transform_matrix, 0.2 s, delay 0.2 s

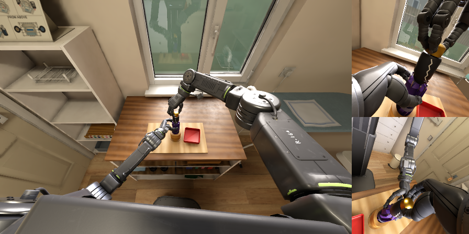R 538 39 267, 0 0 -100, -59 81 0, 22, tips 13 22 104, 21 56 105, 5 56 105, -8 36 47, -18 35 43. L 537 47 162, 41 -76 -50, -88 -47 0, 40, tips 14 -10 104, 20 -63 106, 6 -64 105, -8 -36 47, -18 -35 43. Base. Head 5 52. Camera 130 7 763, 61 5 -79, 8 -100 0
right matrix: -0.811 -0.585 -0.002 0.538 -0.585 0.811 -0.003 0.039 0.003 -0.001 -1.000 0.267; gripper: 0.022; thumb: 0.013 0.022 0.104; index: 0.021 0.056 0.105; middle: 0.005 0.056 0.105; ring: -0.008 0.036 0.047; little: -0.018 0.035 0.043
left matrix: 0.238 -0.881 0.410 0.537 -0.438 -0.474 -0.764 0.047 0.867 0.002 -0.498 0.162; gripper: 0.040; thumb: 0.014 -0.010 0.104; index: 0.020 -0.063 0.106; middle: 0.006 -0.064 0.105; ring: -0.008 -0.036 0.047; little: -0.018 -0.035 0.043
base: 0.000 0.000 0.000
head: 0.080 0.906

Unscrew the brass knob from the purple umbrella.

right matrix: -0.915 -0.403 -0.004 0.538 -0.403 0.915 -0.003 0.039 0.005 -0.001 -1.000 0.268; gripper: 0.009; middle: 0.005 0.057 0.105; ring: -0.009 0.036 0.047; little: -0.018 0.035 0.042
left matrix: 0.238 -0.881 0.409 0.537 -0.439 -0.473 -0.764 0.047 0.867 0.002 -0.499 0.162; gripper: 0.026; thumb: 0.015 -0.039 0.097; index: 0.019 -0.049 0.102; middle: 0.006 -0.052 0.102; ring: -0.008 -0.035 0.048
